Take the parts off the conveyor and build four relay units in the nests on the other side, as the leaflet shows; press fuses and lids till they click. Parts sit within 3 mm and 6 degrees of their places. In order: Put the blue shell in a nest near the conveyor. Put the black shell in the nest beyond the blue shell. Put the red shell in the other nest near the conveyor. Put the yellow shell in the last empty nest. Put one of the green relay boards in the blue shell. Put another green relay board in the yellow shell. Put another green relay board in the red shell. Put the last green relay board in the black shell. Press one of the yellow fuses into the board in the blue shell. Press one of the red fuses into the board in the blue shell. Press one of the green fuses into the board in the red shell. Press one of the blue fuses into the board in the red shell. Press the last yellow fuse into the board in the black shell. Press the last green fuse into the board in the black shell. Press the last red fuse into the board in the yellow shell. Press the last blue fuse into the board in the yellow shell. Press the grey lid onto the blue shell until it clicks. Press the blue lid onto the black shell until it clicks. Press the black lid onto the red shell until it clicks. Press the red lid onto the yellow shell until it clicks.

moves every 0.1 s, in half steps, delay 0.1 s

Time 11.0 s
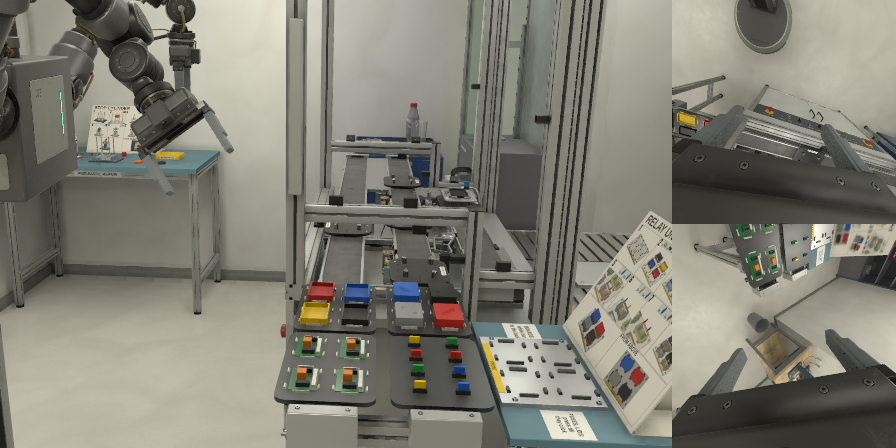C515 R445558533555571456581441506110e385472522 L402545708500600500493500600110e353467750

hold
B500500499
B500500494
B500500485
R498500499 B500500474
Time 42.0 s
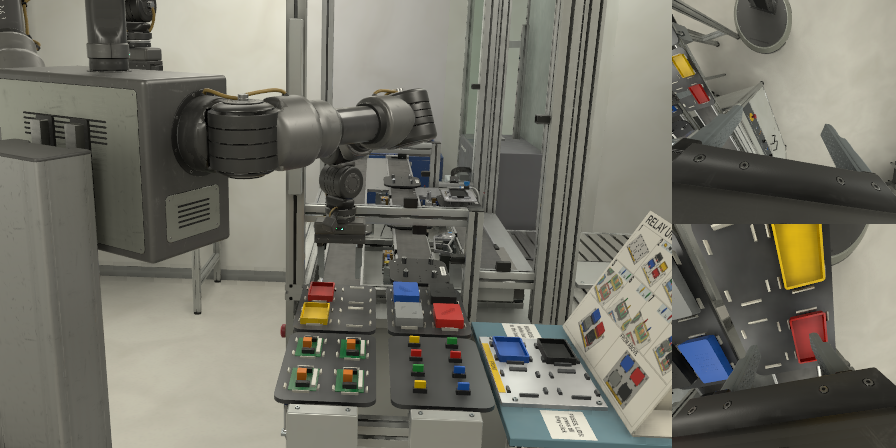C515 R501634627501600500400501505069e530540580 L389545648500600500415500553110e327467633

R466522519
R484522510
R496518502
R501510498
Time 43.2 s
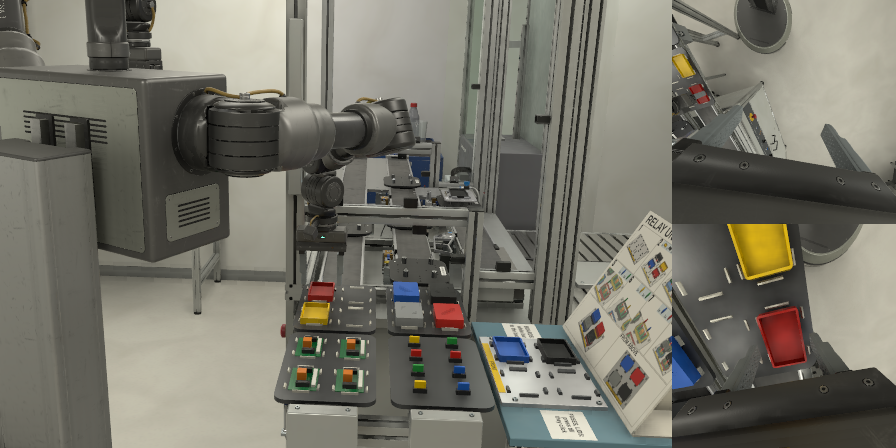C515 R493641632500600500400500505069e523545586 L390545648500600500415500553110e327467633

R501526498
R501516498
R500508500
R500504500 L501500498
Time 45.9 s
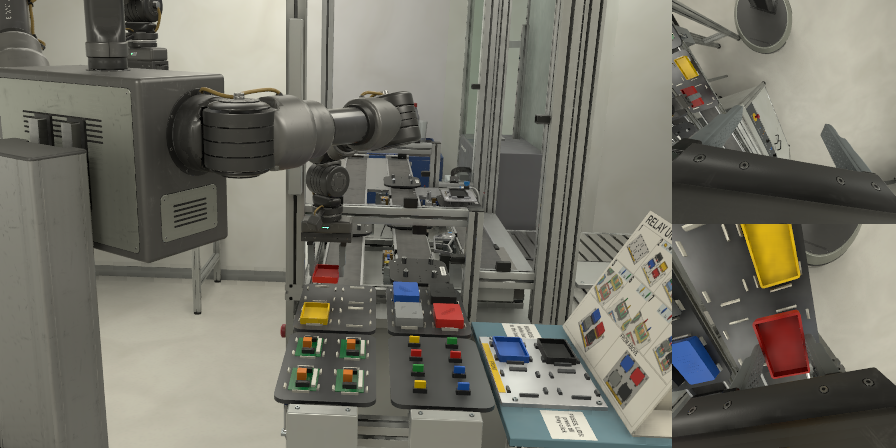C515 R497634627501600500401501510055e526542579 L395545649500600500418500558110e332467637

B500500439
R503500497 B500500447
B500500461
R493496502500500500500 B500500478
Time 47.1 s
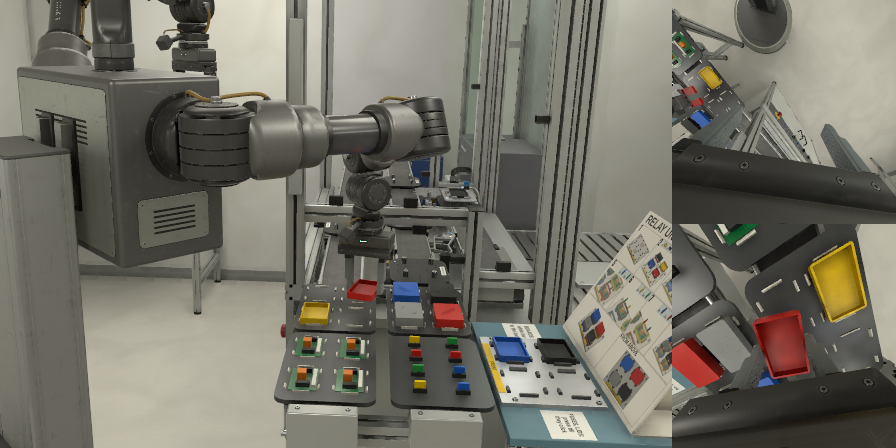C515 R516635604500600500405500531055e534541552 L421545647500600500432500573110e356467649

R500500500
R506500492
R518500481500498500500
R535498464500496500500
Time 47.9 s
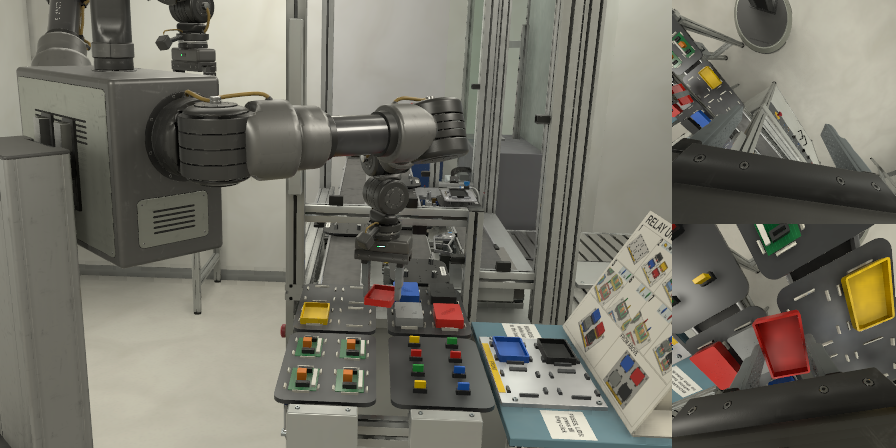C515 R527635594500600500404500527055e541540540 L421545647500600500432500573110e356467649

R574498424499492502500e531482425
R575500422499492502500
R575498425500492500500
R575500422498492499500
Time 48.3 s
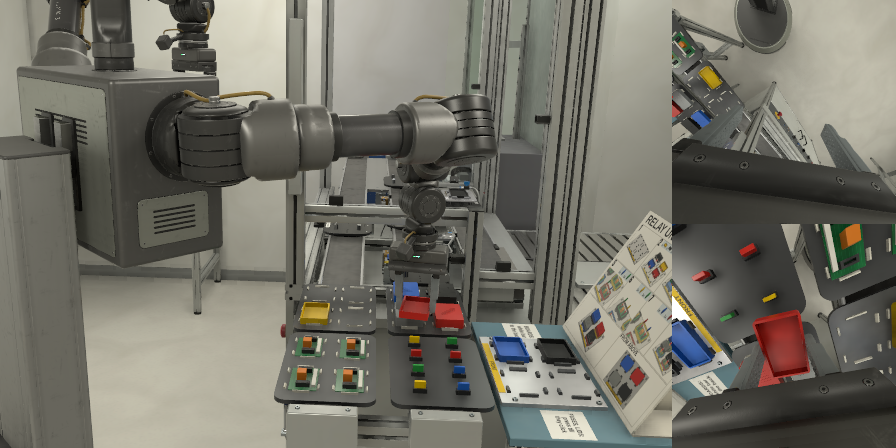C515 R543634578499600500402499521055e549538524 L421545647500600500432500573110e356467649

R575498422498492499500
R575500422500492500500
R573500425500492500500e510488435
R574498424501492498500
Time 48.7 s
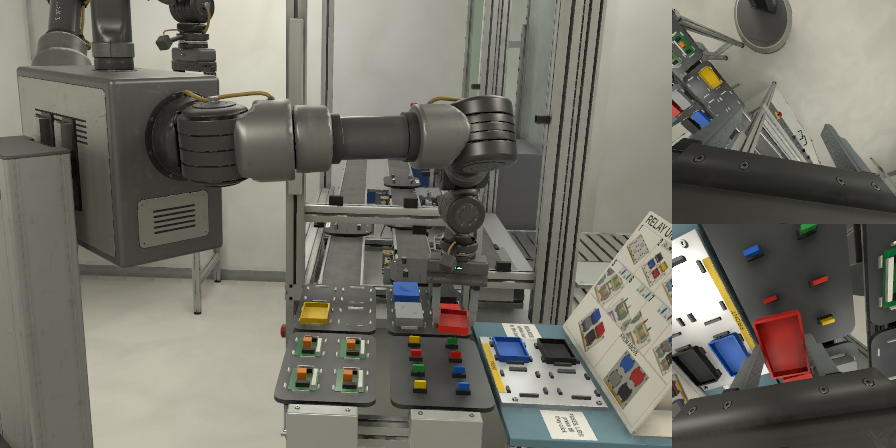C515 R559634561500600500401500515055e552537508 L421545647500600500432500573110e356467649

R575498425500492497500
R571500427498492499500
R567502431498492499500
R556516445500494500500
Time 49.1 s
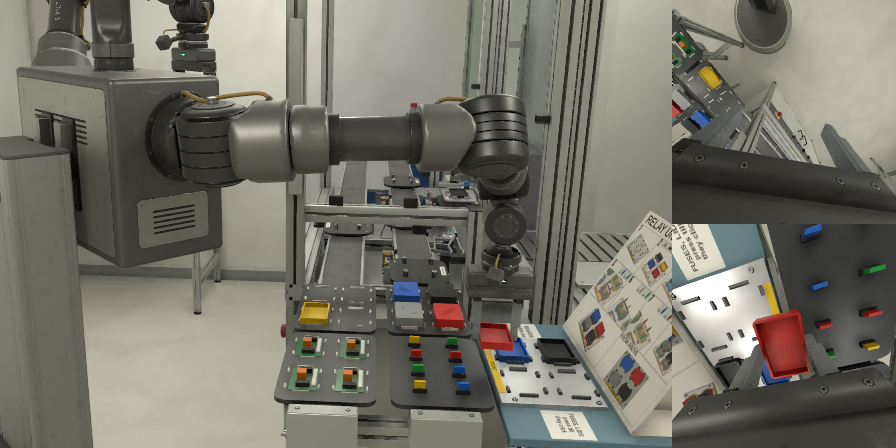C515 R577634543500600500400500508055e553536494 L421545647500600500432500573110e356467649

R542530459500496500500
R523538475
R510538491e501516508
R501530498
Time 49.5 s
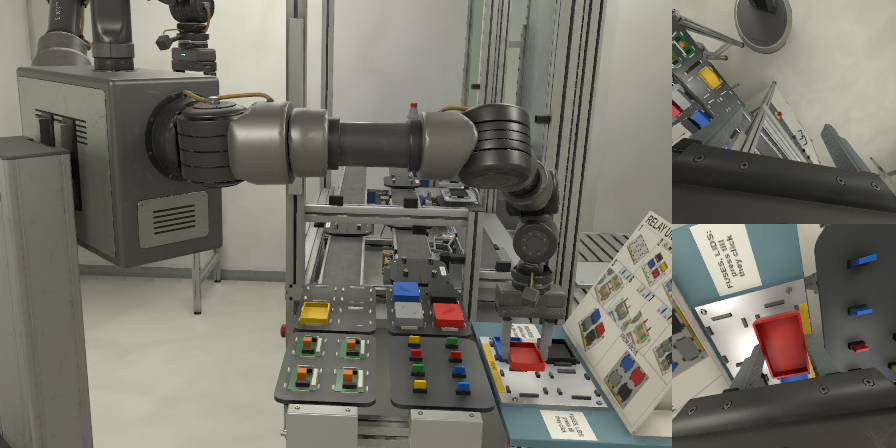C515 R584640536500600500400500505055e553540492 L421545647500600500432500573110e356467649

R499518502
hold
hold
hold
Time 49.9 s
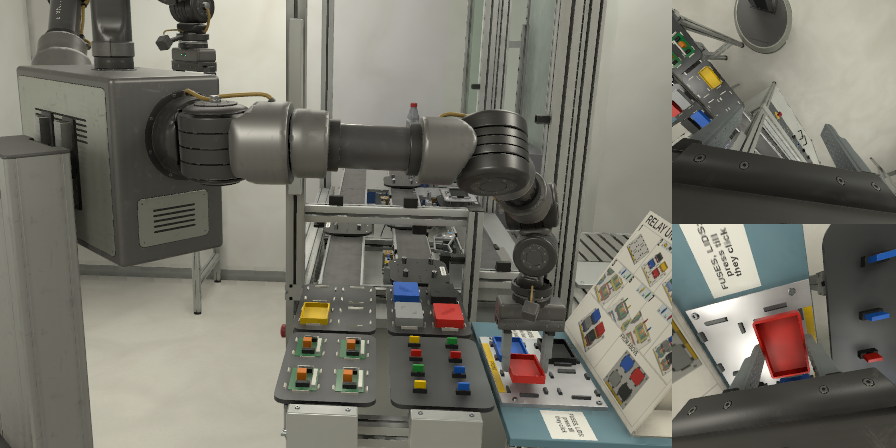C515 R584644536500600500400500506055e553542494 L421545647500600500432500573110e356467649

R500510497500498500500
R500520497
R500522500
R502518501
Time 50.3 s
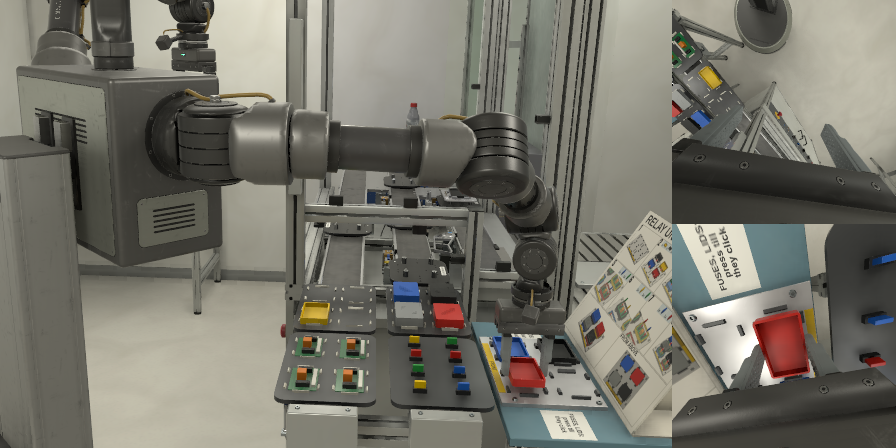C515 R584646535500600500400500505055e553543494 L421545647500600500432500573110e356467649

R500516500
R498514499
R500508500
R498506499
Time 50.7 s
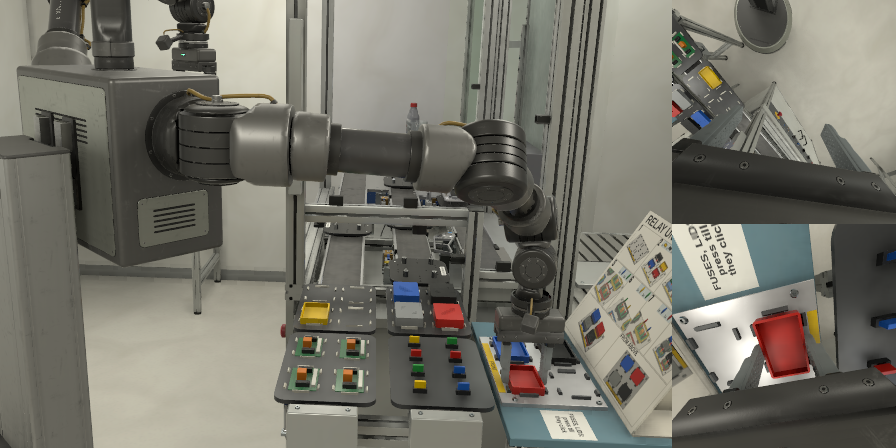C515 R584650536500600500400500505055e553545495 L421545647500600500432500573110e356467649

hold
hold
R498506499500500500511
hold
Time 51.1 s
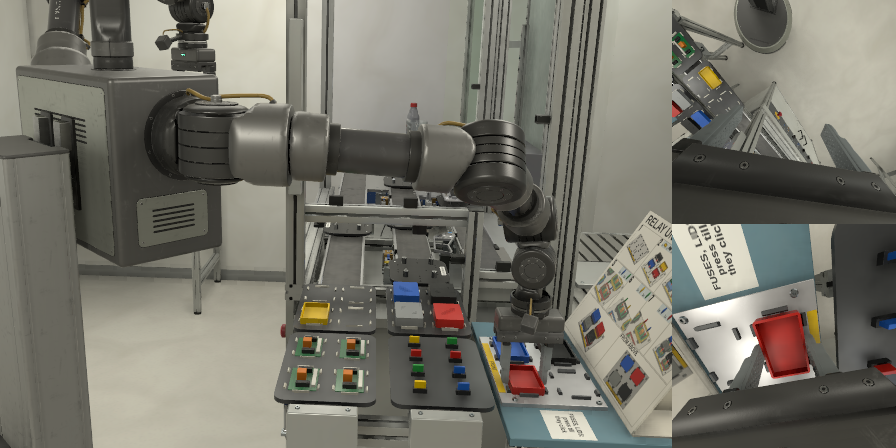C515 R584650536501600500400501505055e553545495 L421545647500600500432500573110e356467649

hold
hold
hold
hold
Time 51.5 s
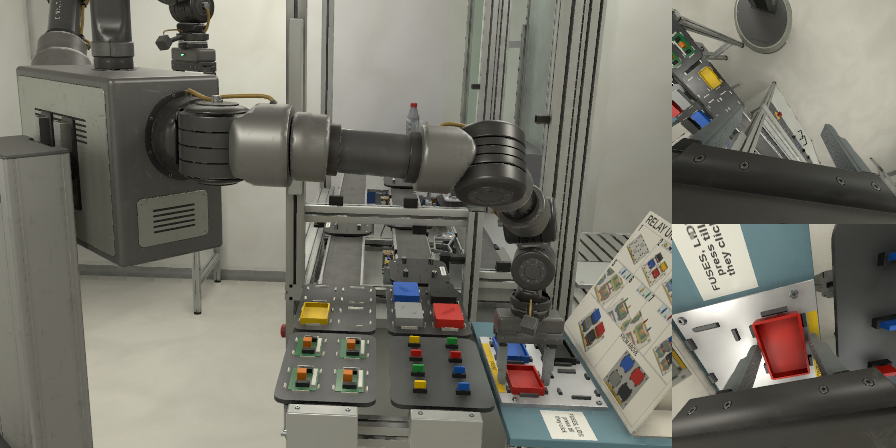C515 R584650535500600500400500505066e553545495 L421545647500600500432500573110e356467649

R500496500500500500500
R500486500
R500464500
R499438502
R481430513
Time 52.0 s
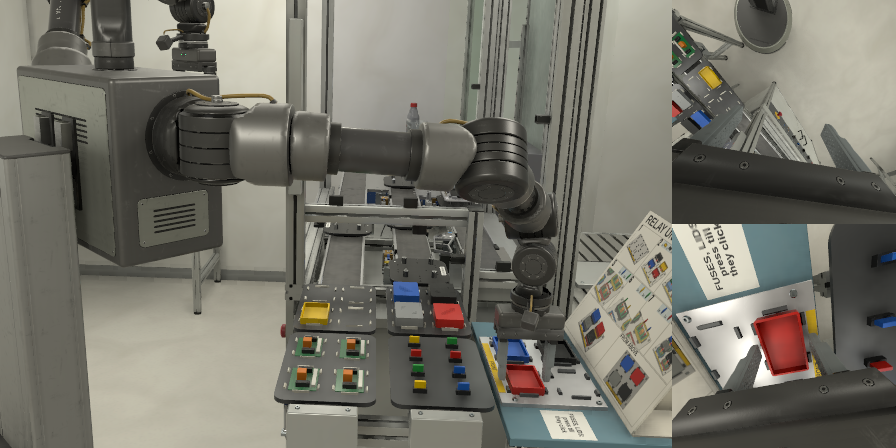C515 R584645535500600500400500505066e553541493 L421545647500600500432500573110e356467649

R452440533
R426462548e498472512
R416484558e500482526
R409496562
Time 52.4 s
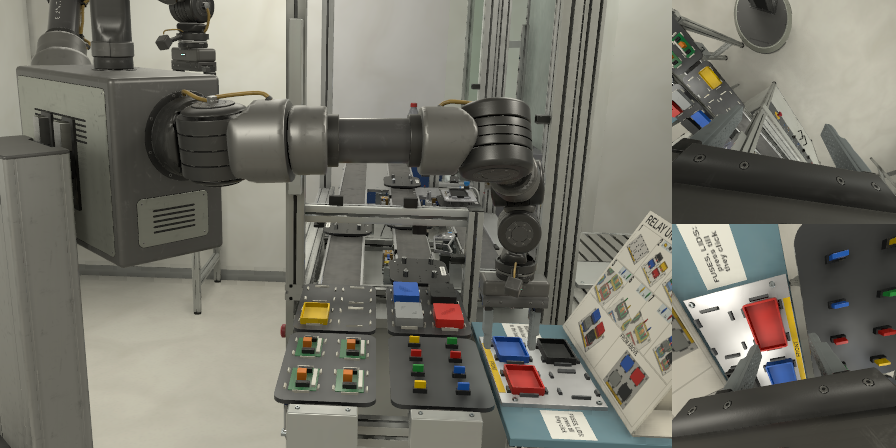C515 R576635541501600500400501505066e553536492 L421545647500600500432500573110e356467649

R412500562
R409500562
R410500561
R409500560e492500566
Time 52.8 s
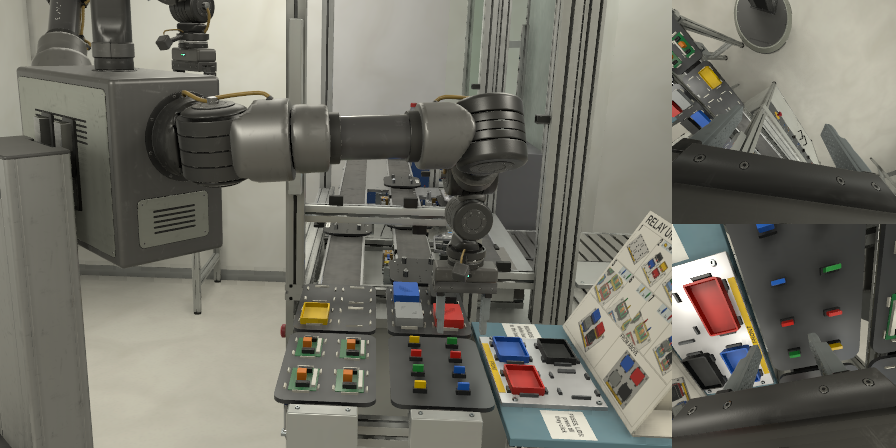C515 R556634555501600500400501505066e553536501 L421545647500600500432500573110e356467649

R408502561
R408500564502500501503
R409500562
R409500562
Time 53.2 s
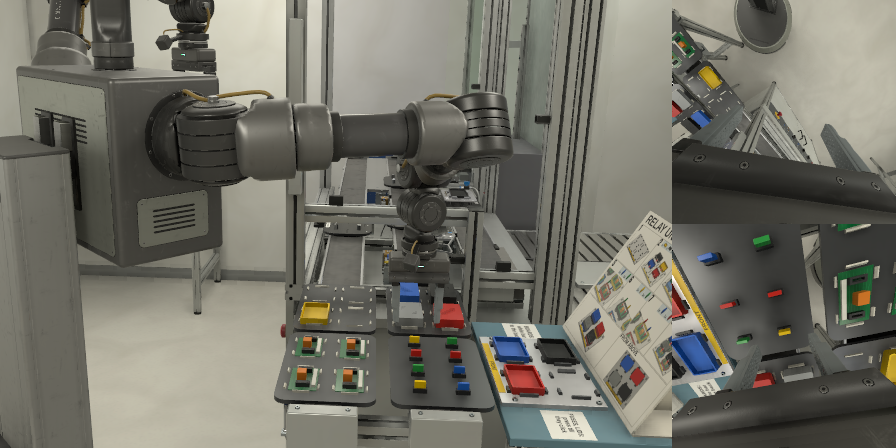C515 R537634567501600500400501505067e551537516 L421545647500600500432500573110e356467649

R409500560e471502585
R409500560
R410498561
R410500561
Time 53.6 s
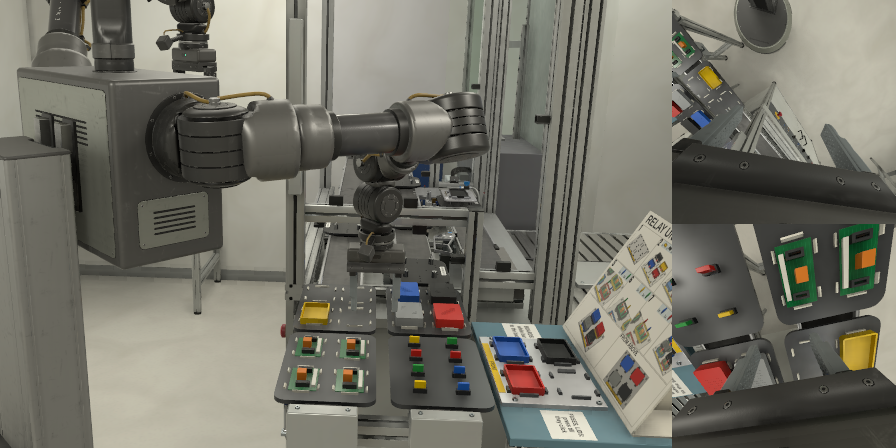C515 R518634580500600501400500505069e545538533 L421545647500600500432500573110e356468649

R412500559
R420502553
R430502546e454502565
R447508536
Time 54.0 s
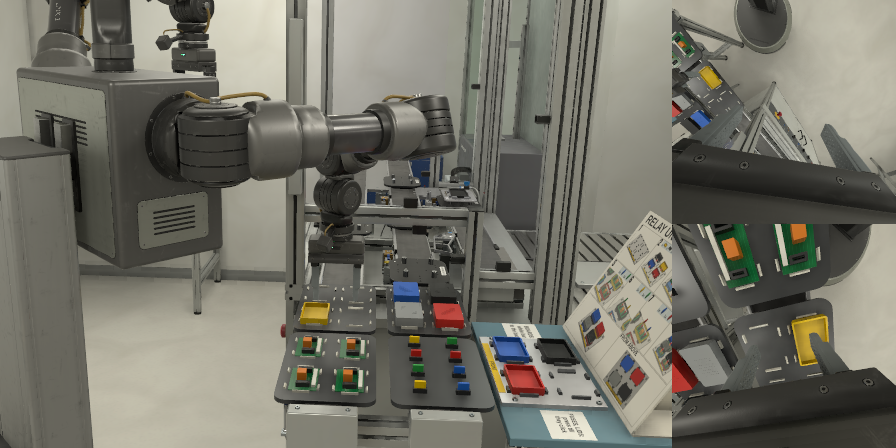C515 R497635594500600500400500505069e532540554 L421545648500600500432500573110e356467649

R463518526500500500500
R479524513
R493520505
R500514500
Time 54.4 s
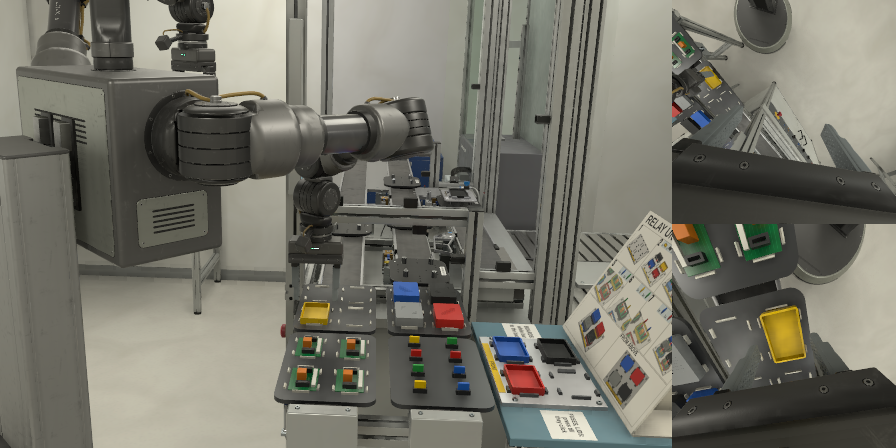C515 R490638599500600500400500505069e527544559 L421545647500600500432500573110e356467649

hold
hold
hold
R500506500
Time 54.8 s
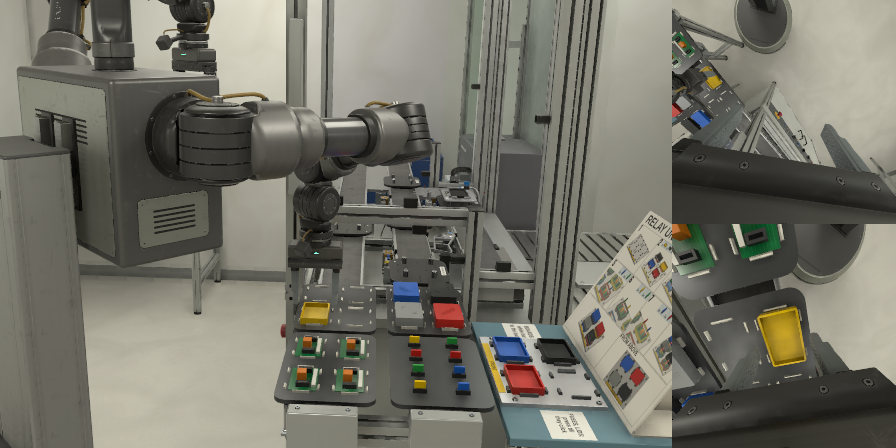C515 R490639599500600500400500505069e528544559 L421545647500600500432500573110e356467649

R500514500
R501524498
R501530498
R500526500
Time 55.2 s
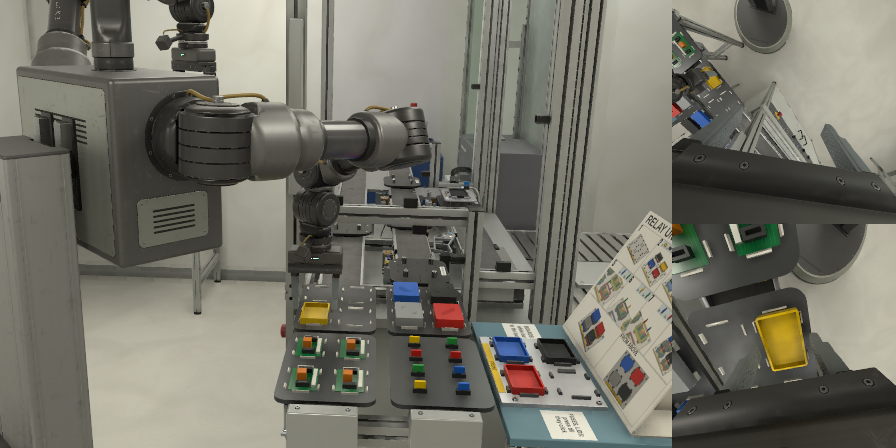C515 R490643599500600500400500505069e527547559 L421545647500600500432500573110e356467649

R500516500
R500508500
hold
hold
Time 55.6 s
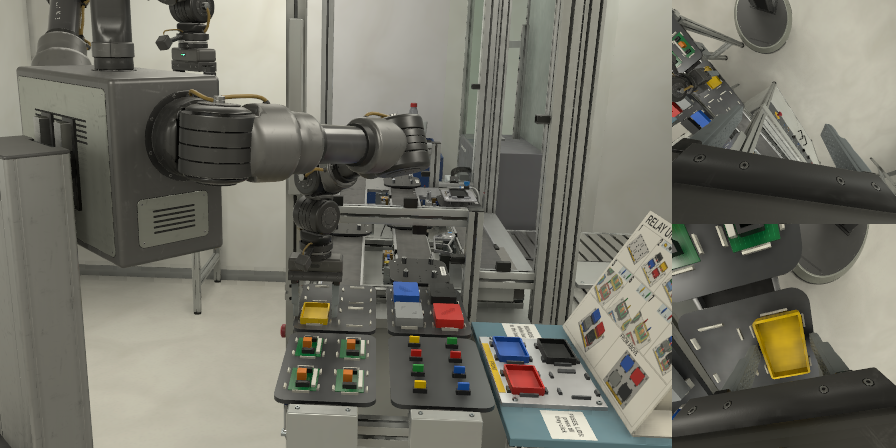C515 R490646599500600500400500505069e527550559 L421545647500600500432500573110e356467649

R500500500500500500460
R500500500500500500460
R500500500500500500460
R500498500500500500460
R500498500500500500490
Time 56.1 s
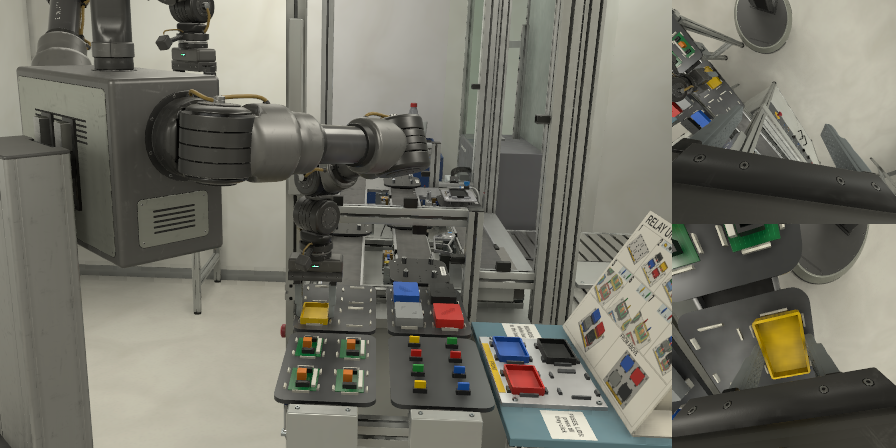C515 R490647599500600500400500505055e527550559 L421545647500600500432500573110e356467649

R500500500500500500490
R500498500500500500490
R498488499
R501472498
R512450492
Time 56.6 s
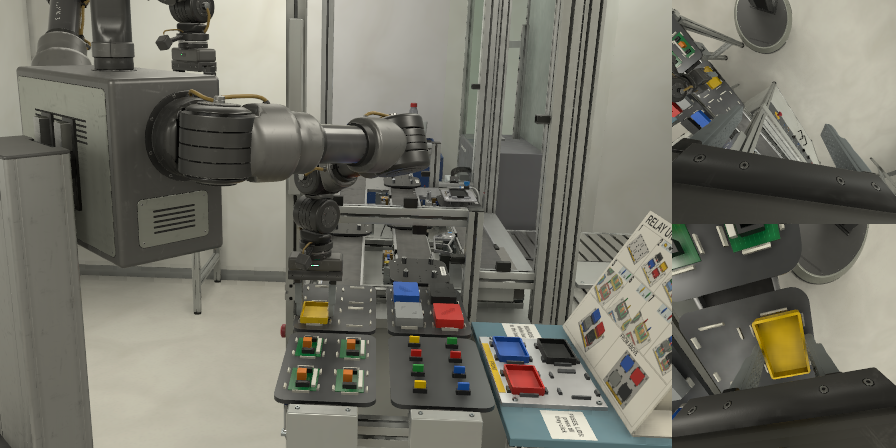C515 R490645599500600500400500505055e527549559 L421545647500600500432500573110e356467649

R527438483
R558452468e543454455
R585478451
R600494442
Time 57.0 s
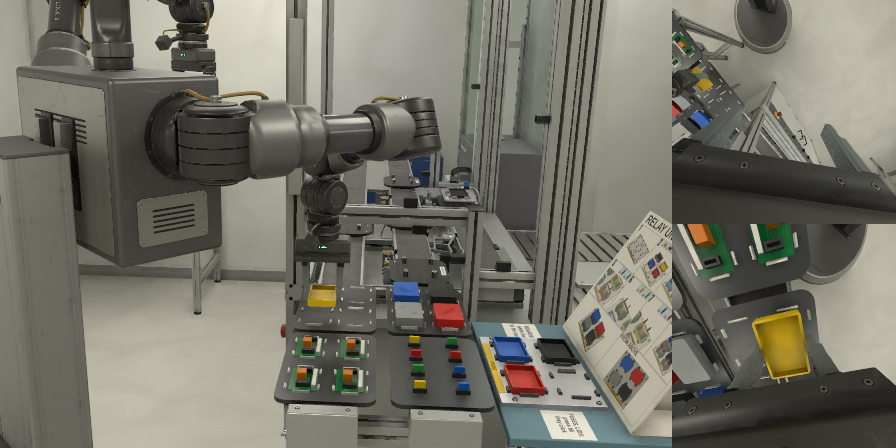C515 R496635596501600500400501505055e532541554 L421545648500600500432500573110e356467649

R603500442
R600502442
R597500446e538490420
R597498446e531486422
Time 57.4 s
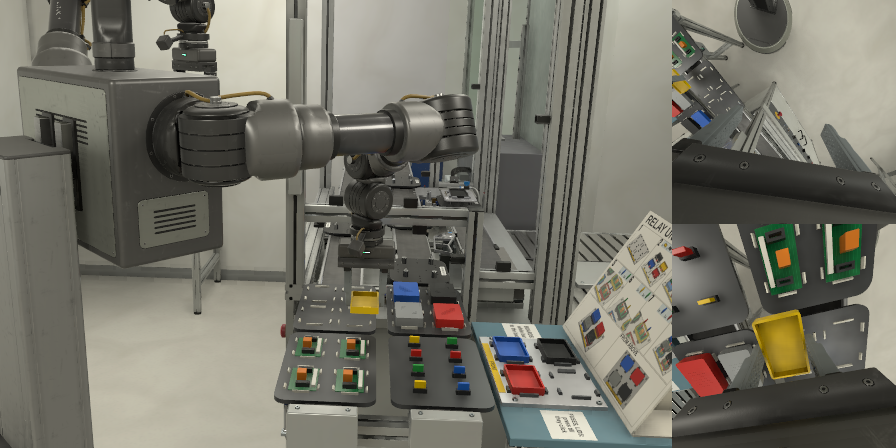C515 R518634583500600500400500505055e544539535 L421545647500600500432500573110e356467649

R597498446e526488425 Le500500500
R600500442e523494425
R601500444e518494432
R600502442e514496436
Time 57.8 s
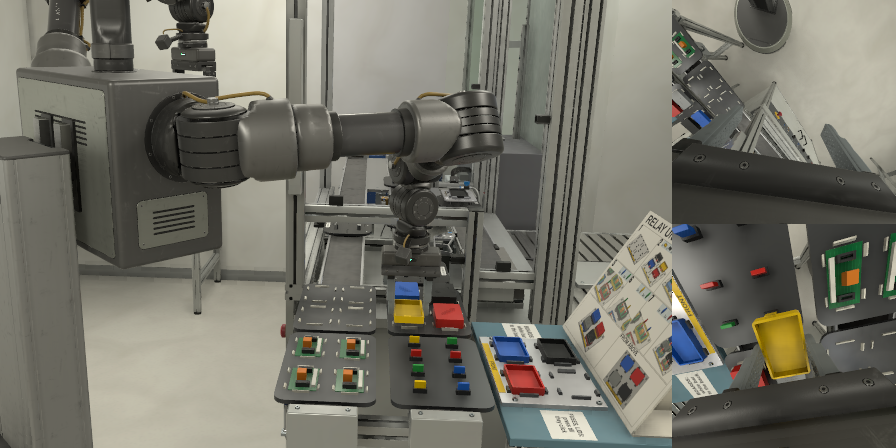C515 R539634572500600500400500505055e550536519 L421545647500600500432500573110e356467649

R600498445e509490448
R598500444
R597498446
R598500444
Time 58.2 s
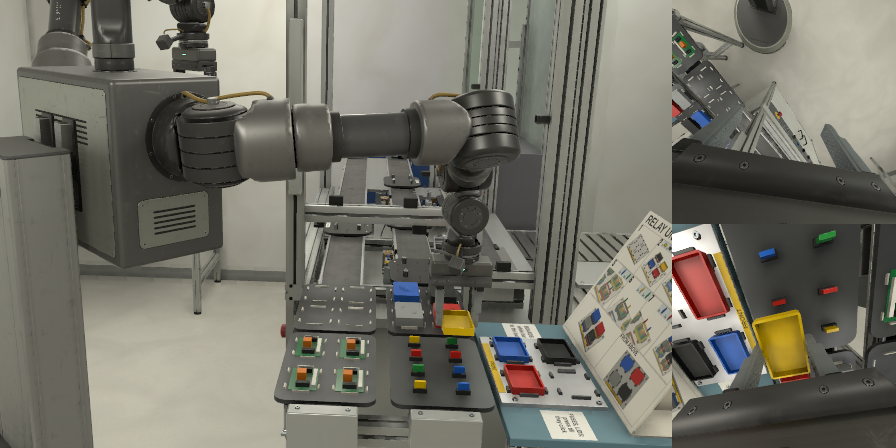C515 R560634560500600500400500505055e552535507 L421545647500600500432500573110e356467649

R600500445
R600500442
R600500445
R597500446
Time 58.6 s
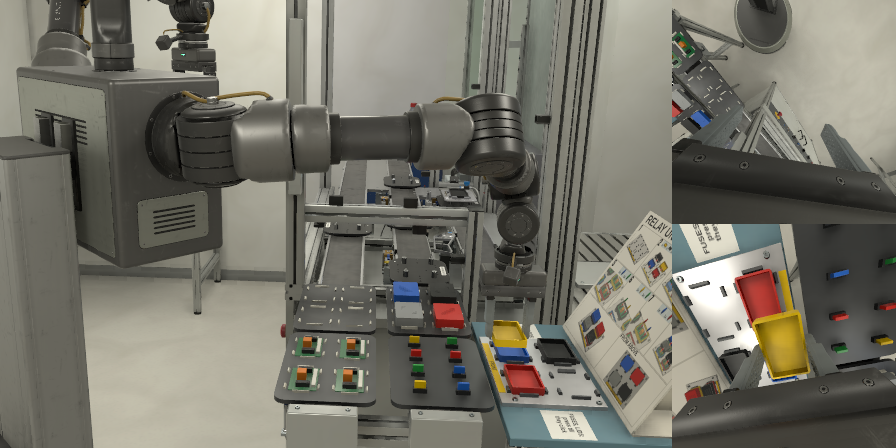C515 R582634548499600500400499505055e553536502 L421545647500600500432500573110e356467649

R592502449
R581512456e495542537
R562526466
R535540480
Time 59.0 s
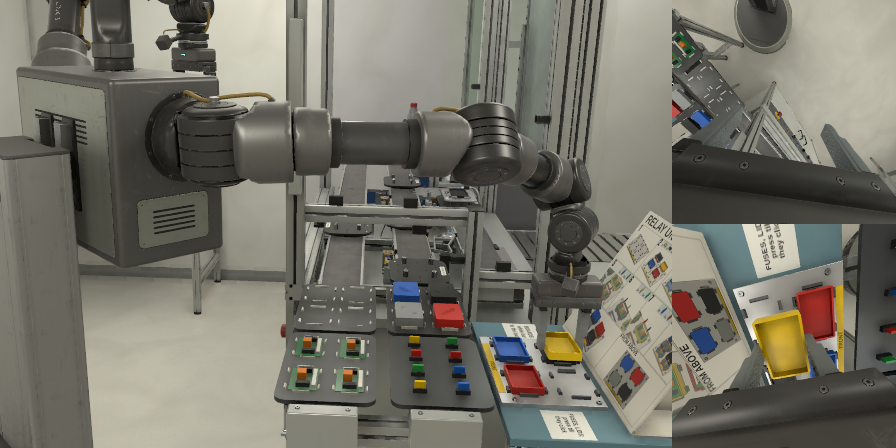C515 R601635537500600500400500505055e553542507 L421545647500600500432500573110e356467649

R516544493
R503534500
R500520500
R500508500
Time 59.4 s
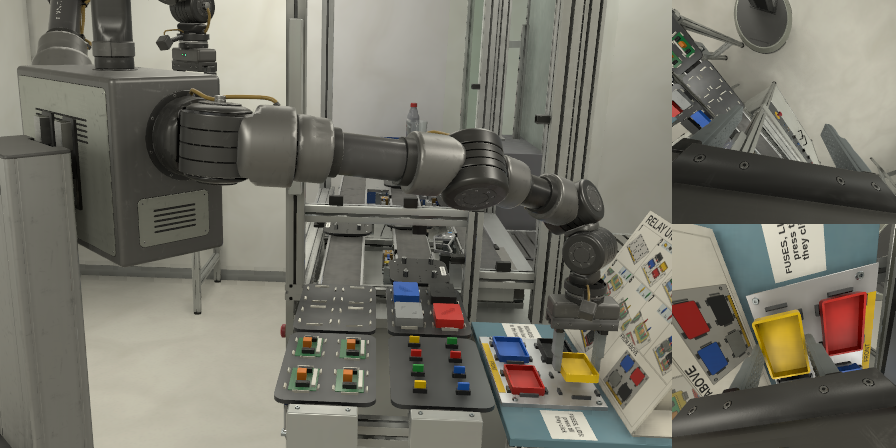C515 R606643534500600500400500505055e551551514 L421545647500600500432500573110e356467649

hold
R500500500
hold
R500502500
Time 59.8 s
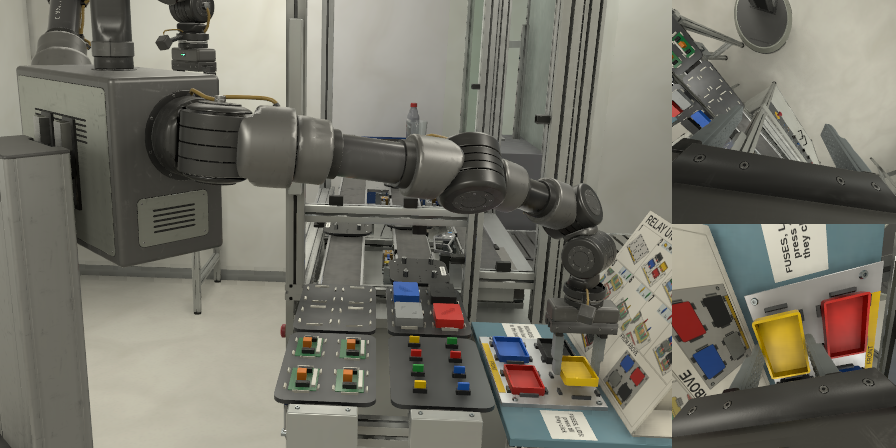C515 R606645534500600500400500505055e550552515 L421545647500600500432500573110e356467649

R498510499
R498518499
R500520500
R499518502
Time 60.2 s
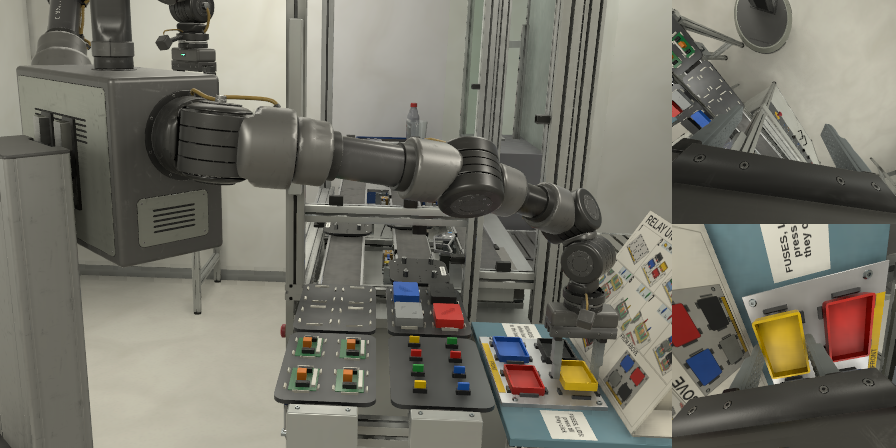C515 R606648534500600500400500505055e549555516 L421545647500600500432500573110e356467649

R500518503
R500516500
hold
hold
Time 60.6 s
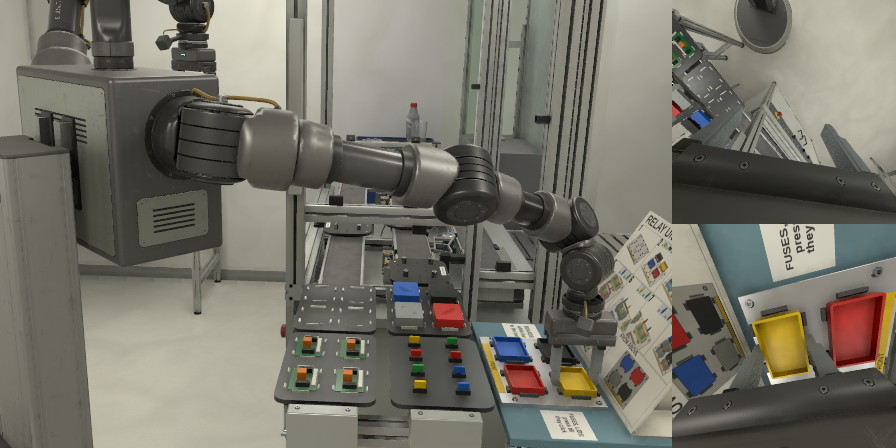C515 R606650535500600500400500505055e549558518 L421545647500600500432500573110e356467649

hold
R500508500500500500511
hold
hold
hold
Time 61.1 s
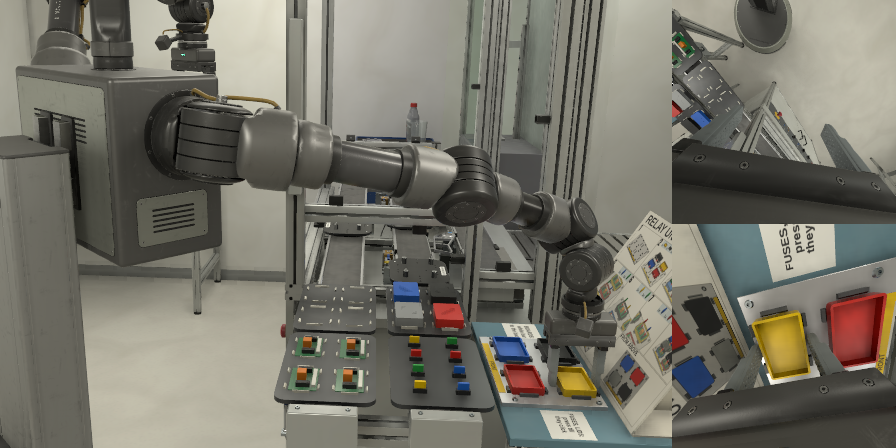C515 R606650535500600500400500505066e548558518 L421545647500600500432500573110e356467649

R498502499
R500492500
R500474500
R497444500
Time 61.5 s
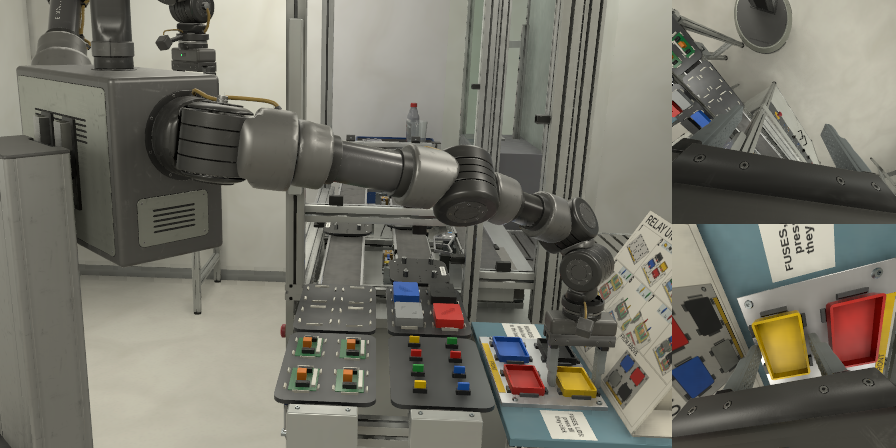C515 R606650534500600500400500505066e549558517 L421545647500600500432500573110e356467649

R489426501500500500496
R457434508
R422454516500500503494
R401474522
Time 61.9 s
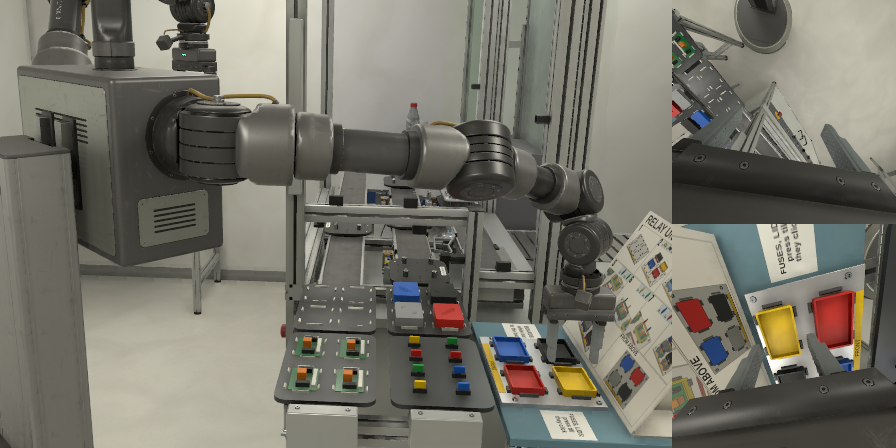C515 R603638535500600500400500505062e552545506 L421545647500600500432500573110e356467649

R390490526500500500496
R387500526
R385502526500500503496
R385502526500500503500e500502484
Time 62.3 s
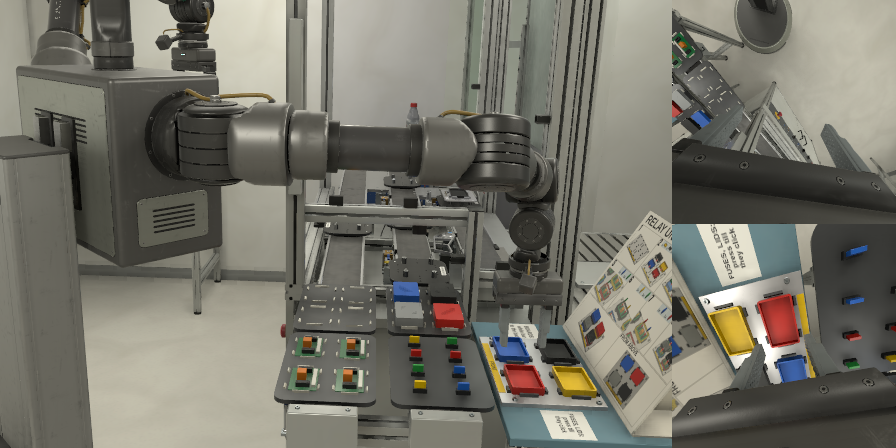C515 R581634540501600500400501505055e553541491 L421545647500600500432500573110e356467649

R385502526500500503497e502496501
R383502525e501500511
R386500525499500502496
R385502526e501498537
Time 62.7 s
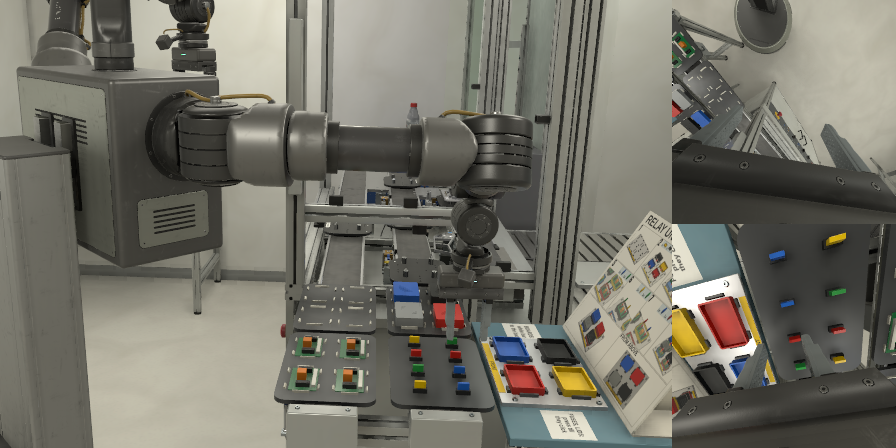C515 R557634546501600501400501505048e553541490 L421545647500600500432500573110e356467649

R387502526500502503496e502492551
R386502525e500496560
R386502525499500502497e496496574
R386500525e491498589
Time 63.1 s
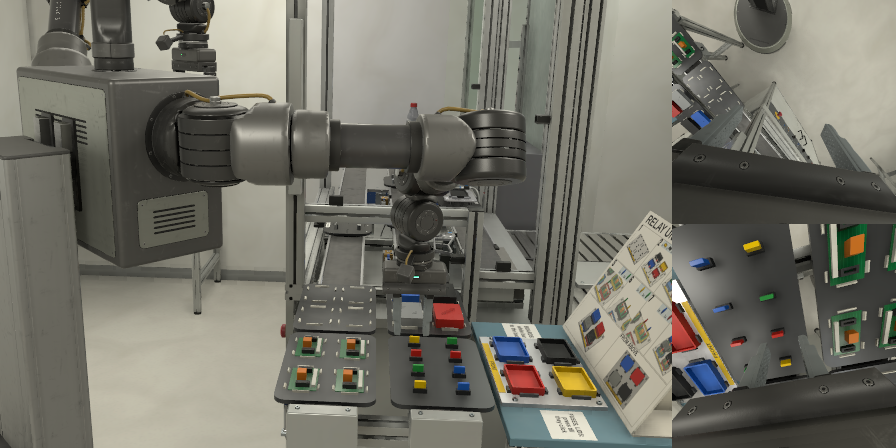C515 R533634551501600500400500506040e553540500 L421545647500600500432500573110e356467649

R385500526499500502496e485504597
R389500525e474492606 Le500500500
R393500526500500503497e466486612
R404502522
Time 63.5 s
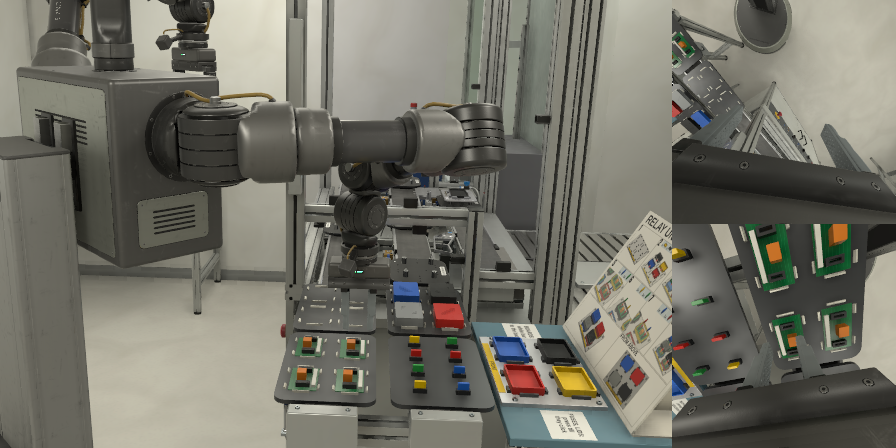C515 R505634557501600500400501505030e547539527 L421545647500600500432500573110e356467649

R417504519
R436512512500500500500
R457522508
R479522503
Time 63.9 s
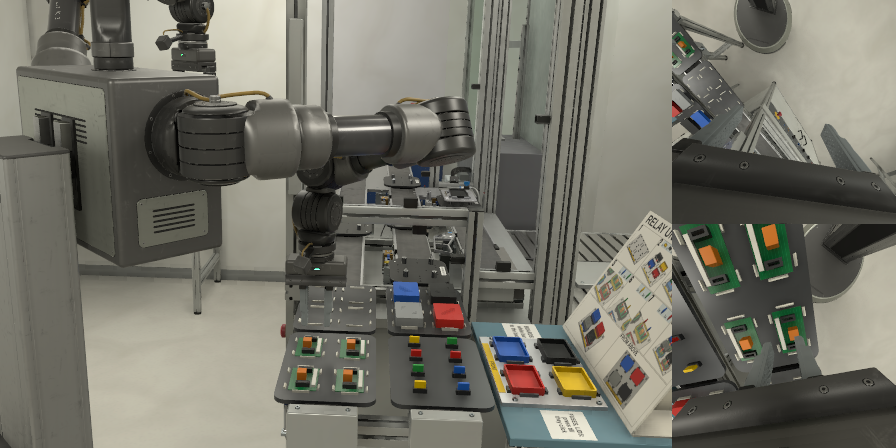C515 R490635560500600500400500505030e541541540 L421545648500600500432500573110e356467649

R494518501
R500510500
hold
hold
